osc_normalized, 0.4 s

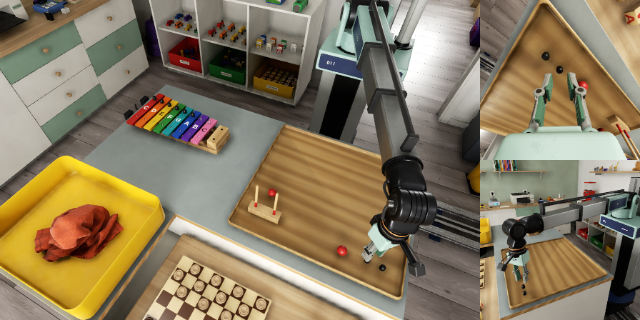R 885 261 61, 0 0 -100, 72 -70 0, 27. Camera 1326 92 812, -58 -29 -76, -45 89 0

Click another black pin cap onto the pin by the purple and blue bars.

[-0.001, 0.000, -0.185, 0.000, 0.000, 0.000, 0.44]
